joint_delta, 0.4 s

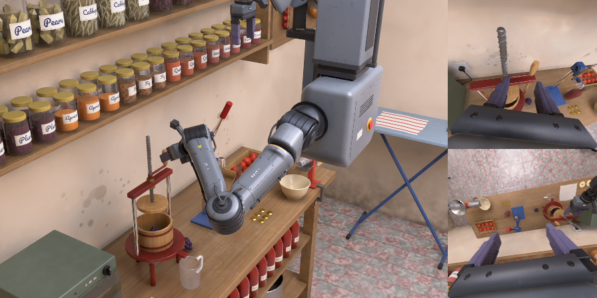R joints 158 7 -138 73 79 110 -64, 390 -41 1765, 0 0 -100, 0 100 0, 94. L joints 14 62 -6 134 -60 -34 -82, 504 263 1396, 77 -28 -58, -34 -94 0, 52. Torso joints 752. Base. Camera -547 1627 2267, 47 -77 -44, -85 -52 0

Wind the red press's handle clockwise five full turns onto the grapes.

L601471440486440488545500
